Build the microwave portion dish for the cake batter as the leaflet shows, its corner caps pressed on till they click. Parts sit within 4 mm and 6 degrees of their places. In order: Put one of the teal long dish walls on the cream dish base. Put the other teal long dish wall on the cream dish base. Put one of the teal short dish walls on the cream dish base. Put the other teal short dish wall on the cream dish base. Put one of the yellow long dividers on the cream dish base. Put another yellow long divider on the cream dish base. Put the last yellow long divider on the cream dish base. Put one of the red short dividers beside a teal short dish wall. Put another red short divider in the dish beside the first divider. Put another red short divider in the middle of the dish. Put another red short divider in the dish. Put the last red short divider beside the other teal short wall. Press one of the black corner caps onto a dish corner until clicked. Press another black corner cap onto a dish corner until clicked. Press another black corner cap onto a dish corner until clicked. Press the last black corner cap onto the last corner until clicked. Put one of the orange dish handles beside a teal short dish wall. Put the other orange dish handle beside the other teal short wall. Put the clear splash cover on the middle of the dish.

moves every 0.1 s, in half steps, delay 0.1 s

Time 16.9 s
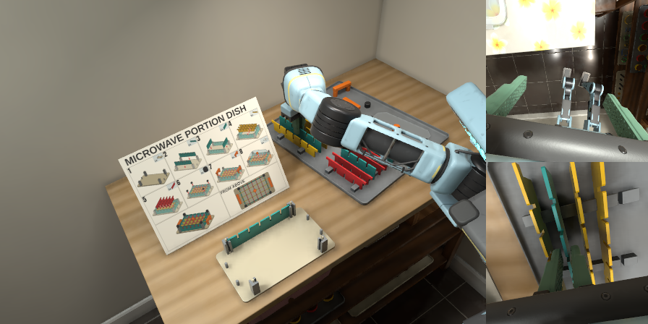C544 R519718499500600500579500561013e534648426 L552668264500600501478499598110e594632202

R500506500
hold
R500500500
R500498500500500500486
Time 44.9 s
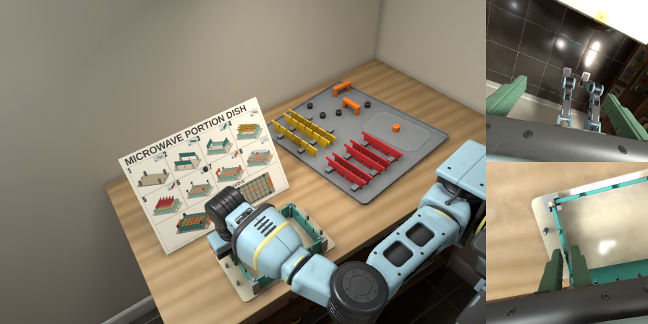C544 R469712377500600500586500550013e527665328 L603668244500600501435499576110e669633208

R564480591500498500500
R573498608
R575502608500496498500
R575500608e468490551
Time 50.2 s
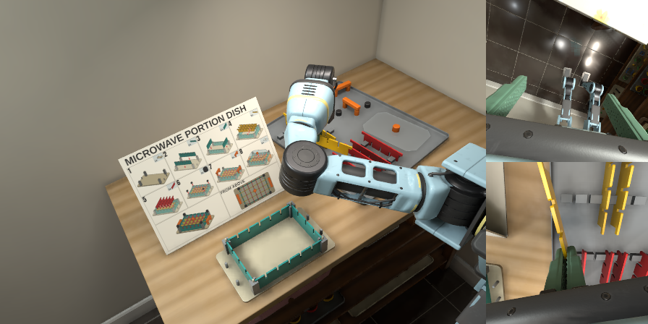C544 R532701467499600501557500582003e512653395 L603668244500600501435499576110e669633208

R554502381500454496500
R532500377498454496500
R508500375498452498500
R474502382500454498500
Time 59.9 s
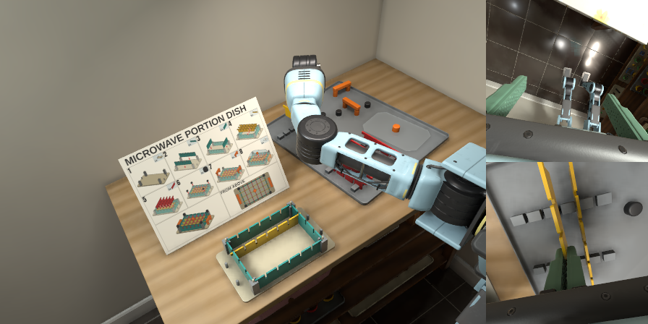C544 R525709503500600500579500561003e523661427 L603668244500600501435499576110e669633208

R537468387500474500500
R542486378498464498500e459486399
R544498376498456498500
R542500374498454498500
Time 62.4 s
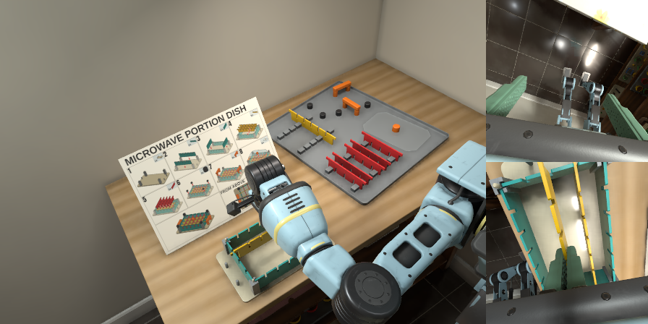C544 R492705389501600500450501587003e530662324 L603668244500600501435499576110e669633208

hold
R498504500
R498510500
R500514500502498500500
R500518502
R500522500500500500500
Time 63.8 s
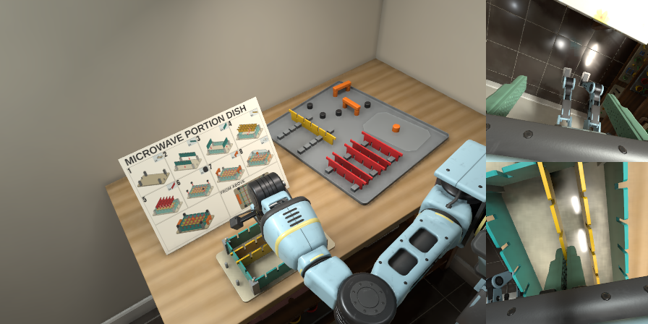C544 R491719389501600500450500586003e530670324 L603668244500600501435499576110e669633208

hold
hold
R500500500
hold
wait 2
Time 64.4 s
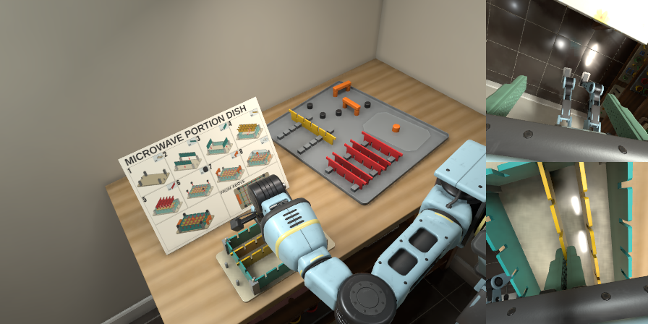C544 R491721389501600500450500586003e531670324 L603668244500600501435499576110e669633208

R500500500500500500510
hold
hold
hold
hold
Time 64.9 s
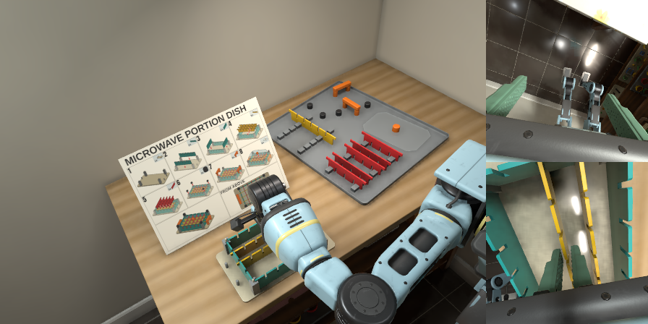C544 R491721389501600500450500586013e531670324 L603668244500600501435499576110e669633208

hold
R500488500
R500470502
R502442506
R507426517500502500500
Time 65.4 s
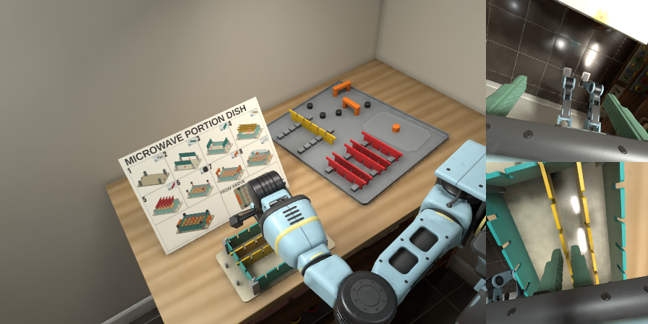C544 R491716390501600500450500586013e530669324 L603668244500600501435499576110e669633208

R523442558500508500500
R540472599500516500500
R548492620500530500500e448484575
R548500620500544500500e449488585
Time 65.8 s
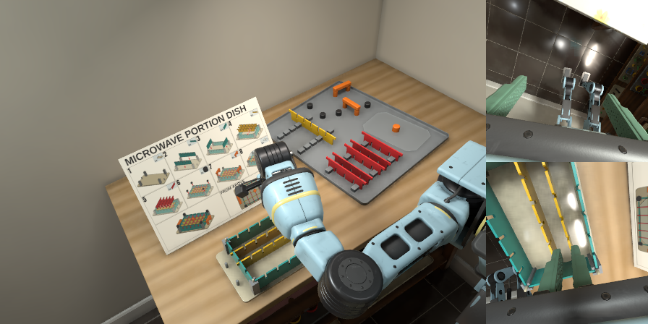C544 R497706405500600500458500591013e525662331 L603668244500600501435499576110e669633208

R548502620500550500500e450494597
R548500620500552500500e455494606
R548500620500552500500
R548500618502550500500
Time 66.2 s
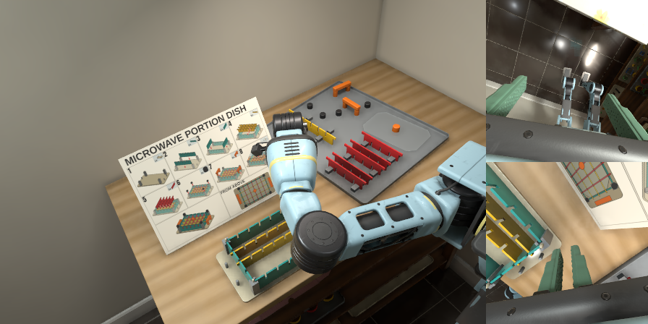C544 R508706431500600499494501600013e514660352 L603668244500600501435499576110e669633208

R548500620502552500500
R548500620502552500500
R546500623500552500500
R544502623500552500500
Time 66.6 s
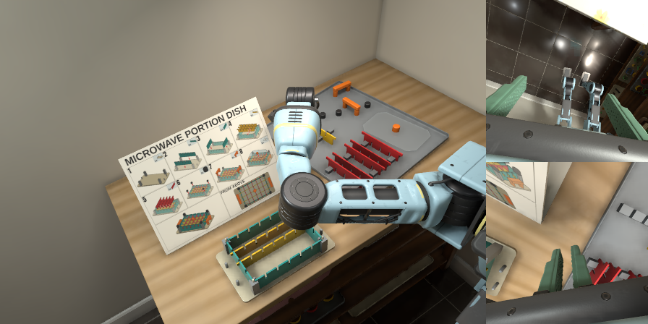C544 R518706457500600500532500595013e509659378 L603668244499600501435499576110e669633208

R540502621502550500500
R536500621502550500500
R528500624502548500500
R523502625502544502500
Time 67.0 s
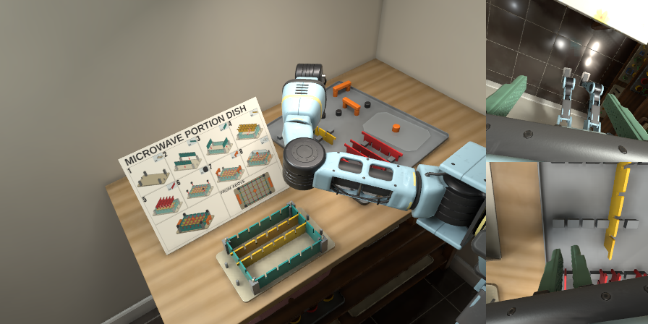C544 R527706484501600500566500575013e513660406 L603668244499600501435499576110e669633208

R516506615502530502500
R512512595502516500500
R505518558502506500500
R500522526502502502500
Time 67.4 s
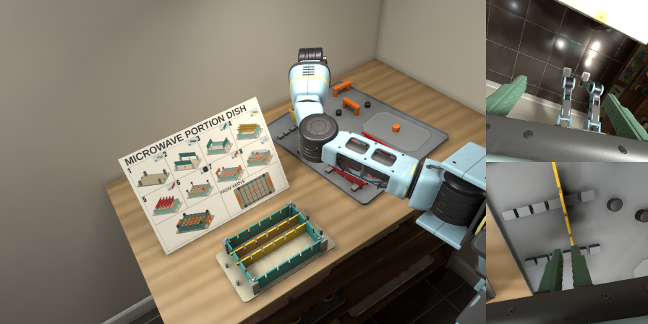C544 R531708507501600500580499561013e527663431 L603668244499600501435499576110e669633208

R495514506
hold
R498500500
hold
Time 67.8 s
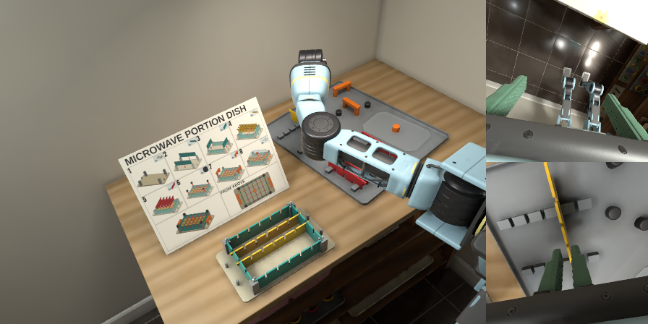C544 R530710508500600500580500561013e527663432 L603668244500600501435499576110e669633208

hold
R500512500
R500528502
R500538500
R500542500
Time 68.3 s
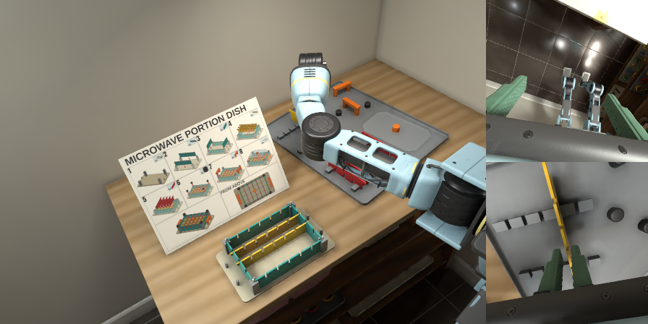C544 R530714509500600501579499561013e527664432 L603668244500600501435499576110e669633208

R500534500
R500524500
R500512500
R500506500
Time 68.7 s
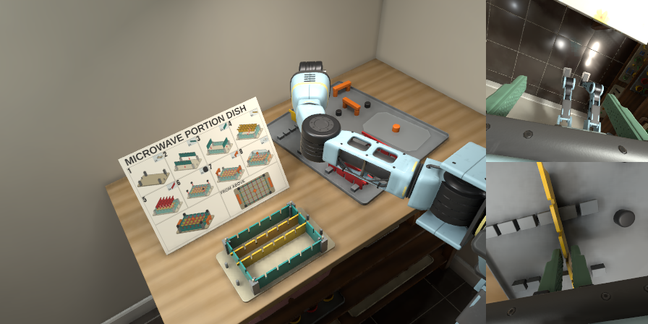C544 R531721508500600500580500561013e527664431 L603668244500600501435499576110e669633208

hold
hold
R500500500500500502487
hold
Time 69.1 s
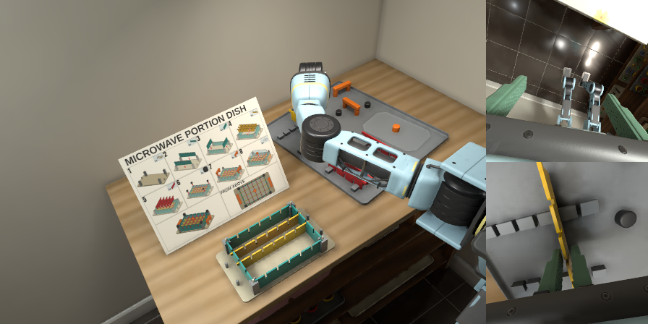C544 R531721508500600501580500561010e527664431 L603668244500600501435499576110e669633208

hold
hold
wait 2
R500486500
R500468500
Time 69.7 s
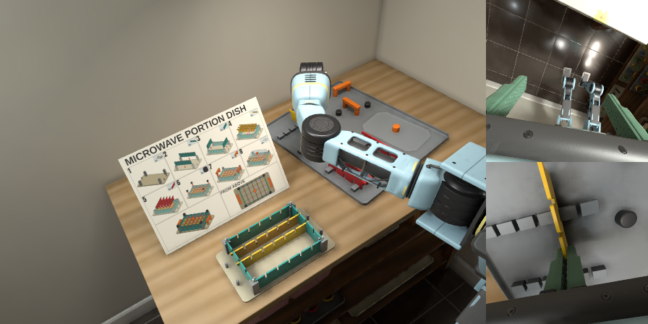C544 R530721508499600501579500561003e527664431 L603668244500600501435499576110e669633208

R500440496
R503418486e495486490
R508422447500494500500e473476460
R514442404500486500500
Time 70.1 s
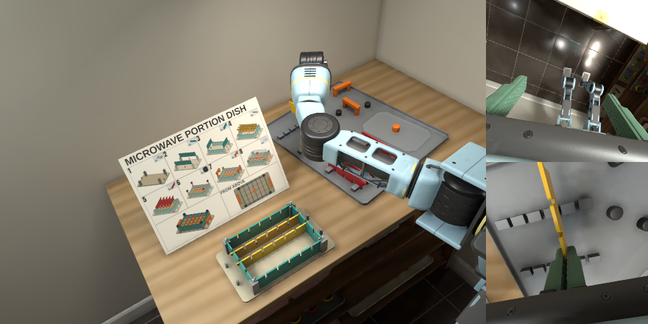C544 R531709507499600501579500561003e526663430 L603668244500600501435499576110e669633208

R518468378500474500500
R521488370498462498500
R521498370498456498500
R519502370498454498500
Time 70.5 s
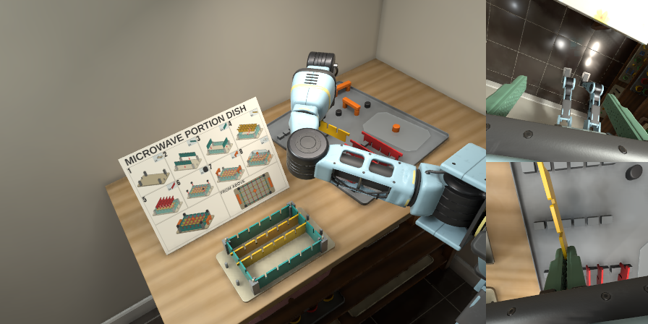C544 R534701484499600502567500574003e515659410 L603668244500600501435499576110e669633208

R513502366498454498500e478486383
R505502365498454498500e489468370
R493500366498452498500e498472360
R481500369498452496500
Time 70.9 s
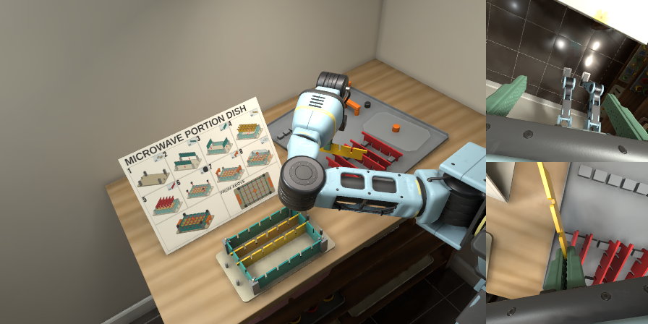C544 R537701455498600501538500592003e510656384 L603668244500600501435499576110e669633208

R467502372500454496500
R455502375500454498500
R446502380498452500500
R436502385498452500500
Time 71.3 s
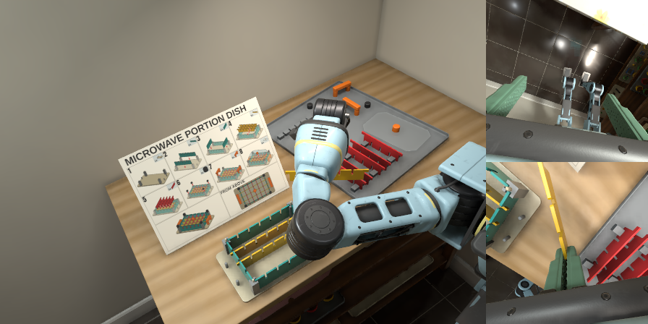C544 R530701428499600501504499600003e514656353 L603668244500600501435499576110e669633208

R427502390498454498500e561506390
R419500396500456498500e565486408
R417498399500458500500e562484425
R418498403500462502500e551500443
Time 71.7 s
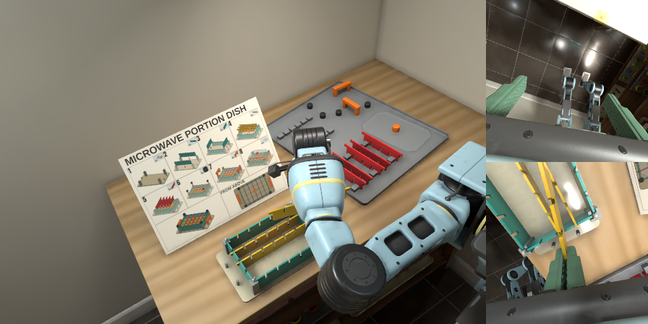C544 R515701404500600500470500595003e527657329 L603668244500600501435499576110e669633208

R424504410498472502500e540508456
R437510423498484500500
R460518449
R480522478
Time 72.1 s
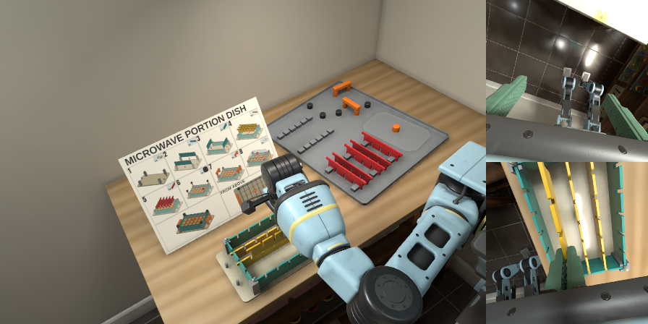C544 R499702385500600500450500587003e536658319 L603668244500600501435499576110e669633208

R494516495
hold
R500500502
hold
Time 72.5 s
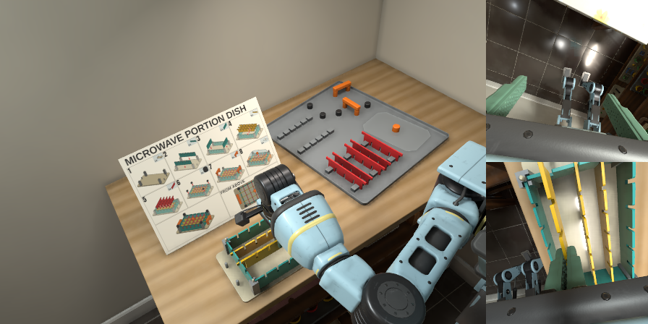C544 R496705382500600500450500586003e537660318 L603668244500600501435499576110e669633208

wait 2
R500502502
R500508502
R500516500
R500520500
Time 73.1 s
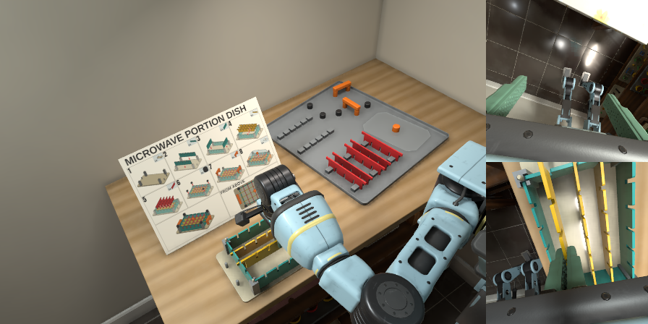C544 R496706382500600500450500586003e537661318 L603668244500600501435499576110e669633208

R500522500
R500526500
R500530500
R500532500
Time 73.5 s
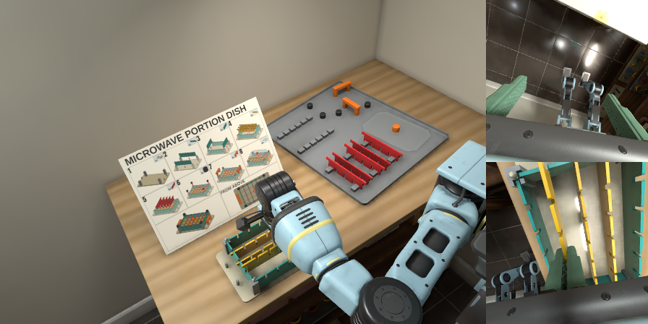C544 R496712382500600500450500587003e537664318 L603668244500600501435499576110e669633208

R500532500
R500530500
R500528500
R500520500
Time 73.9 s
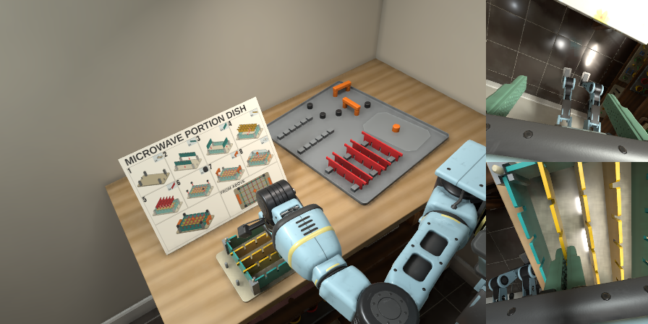C544 R496718382500600500450500586003e537668317 L603668244500600501435499576110e669633208

R500512500
hold
hold
R500502500500498500510
hold
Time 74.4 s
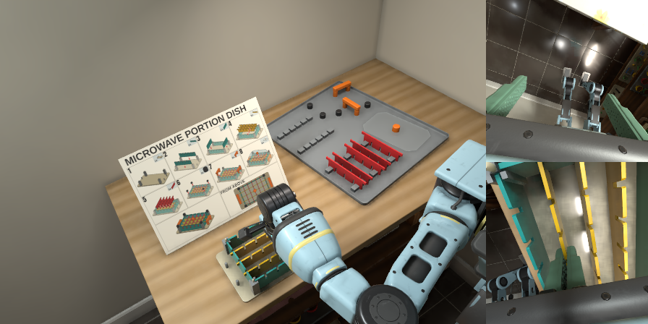C544 R496721382500600500450500587003e537669317 L603668244500600501435499576110e669633208

hold
hold
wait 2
R500486500
R500470500
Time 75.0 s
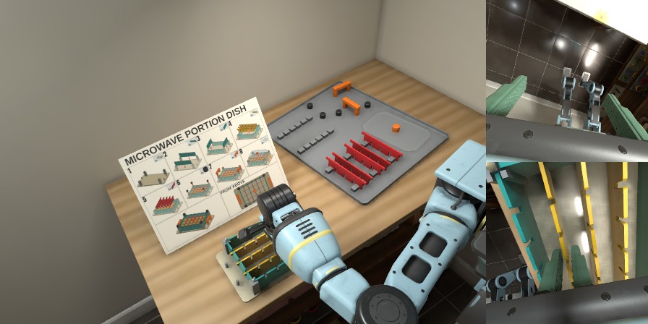C544 R496721382500600500449500586013e537670317 L603668244500600501435499576110e669633208

R502442504
R511426511500502500500e497452506
R536440541500514500500e487458515
R565468575500528500500e472472530
